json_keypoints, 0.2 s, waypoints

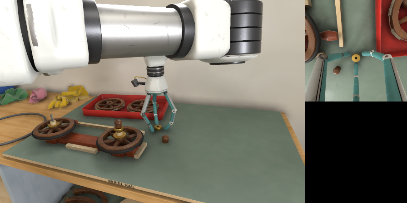R 570 -252 29, 0 0 -100, 87 -50 0, 44, tips 0 -28 200, 24 14 199, -24 14 199. Base. Camera -73 -492 415, 86 34 -38, 35 -94 -6
{"arm": {"points": [569.3, -252.2, 148.8, 542.3, -236.1, 28.7, 597.3, -267.9, 28.9], "thumb": [0.0, -28.5, 199.6], "index": [24.5, 14.2, 199.2], "middle": [-23.8, 14.2, 199.0]}, "base": [0.0, 0.0, 0.000]}

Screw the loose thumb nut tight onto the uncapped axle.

{"arm": {"points": [569.2, -251.9, 148.7, 543.1, -236.4, 28.7, 596.0, -267.0, 28.8], "thumb": [0.0, -25.5, 199.6], "index": [22.5, 13.2, 199.2], "middle": [-22.8, 13.2, 199.0]}, "base": [0.0, 0.1, 0.000]}
